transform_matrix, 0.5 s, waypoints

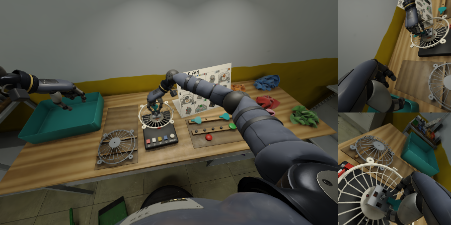R 584 -27 134, -6 3 -100, 0 100 3, 22, tips 15 21 124, 15 73 125, 7 43 74, -10 40 65, -21 39 59. L 530 298 305, 6 6 -100, -68 74 0, 26, tips 15 -19 124, 15 -76 125, 6 -44 74, -10 -40 66, -21 -39 60. Camera 125 -16 648, 62 -13 -77, -21 -98 0
right matrix: -0.998 0.000 -0.057 0.584 -0.002 0.999 0.034 -0.027 0.057 0.034 -0.998 0.134; gripper: 0.022; thumb: 0.015 0.021 0.124; index: 0.015 0.073 0.125; middle: 0.007 0.043 0.074; ring: -0.010 0.040 0.065; little: -0.021 0.039 0.059
left matrix: -0.732 -0.678 0.061 0.530 -0.676 0.735 0.057 0.298 -0.083 0.000 -0.997 0.305; gripper: 0.026; thumb: 0.015 -0.019 0.124; index: 0.015 -0.076 0.125; middle: 0.006 -0.044 0.074; ring: -0.010 -0.040 0.066; little: -0.021 -0.039 0.060

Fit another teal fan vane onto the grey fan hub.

right matrix: -0.998 0.017 -0.057 0.584 0.015 0.999 0.035 -0.049 0.057 0.034 -0.998 0.162; thumb: 0.016 0.021 0.124; index: 0.016 0.073 0.125; ring: -0.010 0.040 0.066; little: -0.022 0.039 0.058
left matrix: -0.732 -0.678 0.061 0.530 -0.676 0.735 0.057 0.299 -0.083 0.000 -0.997 0.305; ring: -0.010 -0.041 0.066
